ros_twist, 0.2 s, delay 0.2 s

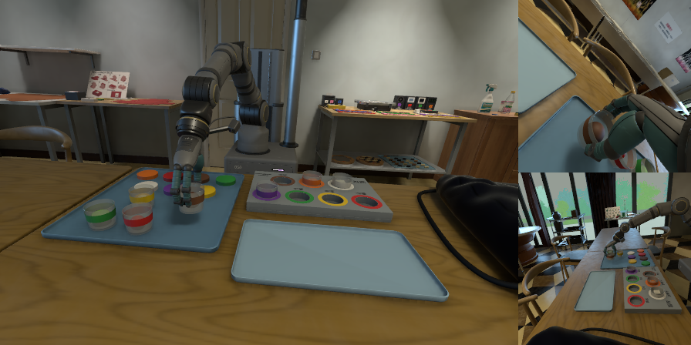R 648 -61 77, 0 0 -100, 100 -8 0, 45, tips 13 9 105, 20 67 105, 5 67 105. Base. Camera 1076 102 299, -93 -6 -36, -9 100 4

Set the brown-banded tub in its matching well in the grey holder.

twist: {linear: {x: -0.171, y: 0.142, z: 0.008}, angular: {x: -0.01, y: 0.01, z: 0.36}}
gripper: {position: 0.030}
thumb: {thumb_x: 0.000, thumb_y: 0.000, thumb_z: 0.000}
index: {index_x: 0.000, index_y: 0.000, index_z: 0.000}
middle: {middle_x: 0.000, middle_y: 0.000, middle_z: 0.000}
cmd_vel: {linear: {x: 0.000, y: 0.000}, angular: {z: 0.00}}
